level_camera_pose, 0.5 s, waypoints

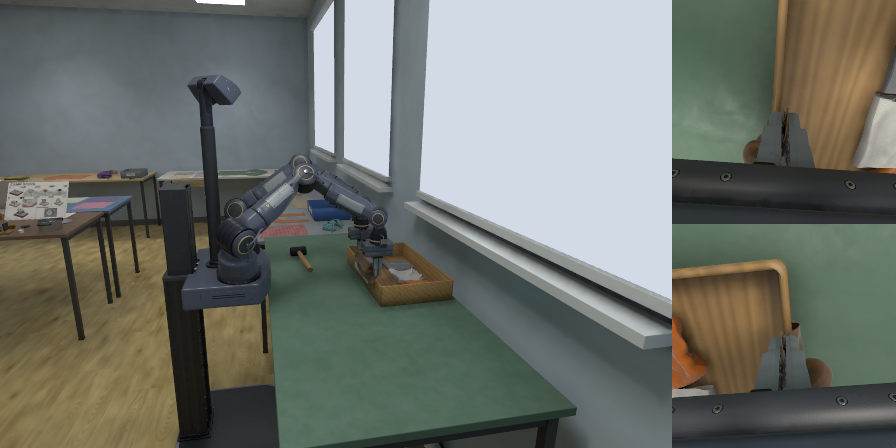R 159 575 1480, 0 100 0, -98 0 -22, 3. L 111 575 1711, 0 100 0, 98 0 22, 4. Base. Camera 688, 0 25 97, 100 0 0
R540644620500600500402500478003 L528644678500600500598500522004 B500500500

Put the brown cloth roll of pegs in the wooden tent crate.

R551644622500600500402500478000 L538644680500600500598500522000
